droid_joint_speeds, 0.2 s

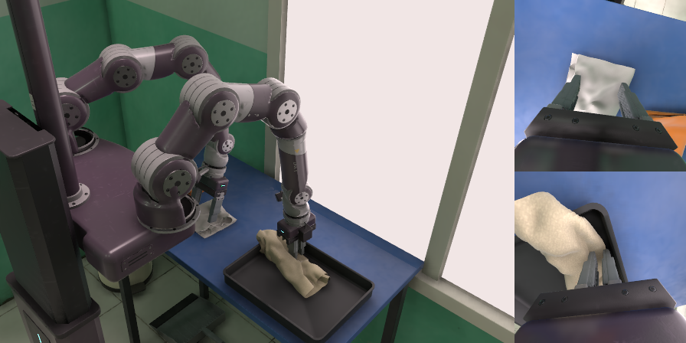R joints 12 43 51 76 18 5 70, 417 -258 20, 9 1 -100, 98 -16 8, 13. L joints -24 64 13 94 17 29 8, 339 33 35, -34 -1 -94, -2 100 0, 69. Torso joints 811. Base. Camera -444 -913 1041, 60 56 -58, 69 -72 1

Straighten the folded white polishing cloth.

[0.00, 0.00, 0.00, 0.00, 0.00, 0.00, 0.00, 0.86, 0.00, 0.02, 0.00, -0.01, 0.00, -0.01, -0.01, 0.27, 0.000, 0.000, 0.000, 0.00]
